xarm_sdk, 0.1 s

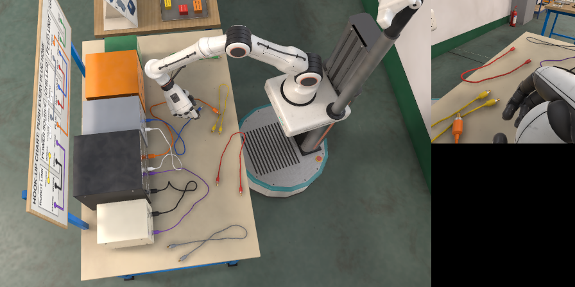R 536 -110 78, -47 0 -88, 0 100 0, 12, tips 25 43 155, 25 91 156, 8 61 105, -14 57 94, -30 56 85. Base. Camera 763 695 1683, -15 -35 -93, -94 33 3
arm.set_servo_cartesian([536.1, -110.4, 77.7, -180.0, -28.2, -179.9])
arm.set_gripper_position(74)
arm.move_thumb(24.8, 43.1, 154.7)
arm.move_index(24.6, 90.9, 156.5)
arm.move_middle(8.5, 61.5, 105.1)
arm.move_ring(-13.8, 57.1, 93.8)
arm.move_little(-30.3, 55.7, 84.9)
base.move(0.0, 0.0, 0.0)

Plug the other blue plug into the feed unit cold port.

arm.set_servo_cartesian([536.3, -112.0, 71.1, -180.1, -28.3, -165.3])
arm.move_thumb(24.8, 43.2, 154.7)
arm.move_index(24.4, 91.3, 155.8)
arm.move_middle(8.3, 61.7, 105.4)
arm.move_ring(-13.7, 57.2, 93.7)
arm.move_little(-29.5, 55.7, 84.1)
base.move(0.2, 0.0, 0.0)
